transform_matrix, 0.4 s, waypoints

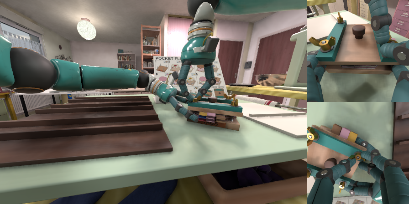R 491 -84 876, 0 0 -100, -10 100 0, 6, tips 0 -12 145, 12 14 147, -12 8 145. L 527 -105 822, -32 -85 -42, -92 38 -7, 118, tips 0 69 145, 12 -67 145, -12 -65 148. Base. Camera 184 9 925, 97 9 -23, 9 -100 0
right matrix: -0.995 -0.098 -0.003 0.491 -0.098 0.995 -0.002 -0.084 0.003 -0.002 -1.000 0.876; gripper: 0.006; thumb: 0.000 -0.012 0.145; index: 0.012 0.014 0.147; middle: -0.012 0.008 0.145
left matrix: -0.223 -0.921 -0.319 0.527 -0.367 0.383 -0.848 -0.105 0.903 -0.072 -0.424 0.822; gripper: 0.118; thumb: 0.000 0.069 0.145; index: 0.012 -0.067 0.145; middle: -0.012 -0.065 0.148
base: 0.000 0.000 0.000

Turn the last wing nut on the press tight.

right matrix: -0.987 0.160 -0.003 0.491 0.160 0.987 -0.001 -0.086 0.003 -0.002 -1.000 0.876; gripper: 0.000; thumb: 0.000 -0.009 0.144; index: 0.012 0.011 0.146
left matrix: -0.223 -0.919 -0.326 0.527 -0.368 0.389 -0.844 -0.105 0.903 -0.068 -0.425 0.820; gripper: 0.104; thumb: 0.000 0.038 0.149; index: 0.012 -0.056 0.148; middle: -0.012 -0.034 0.151
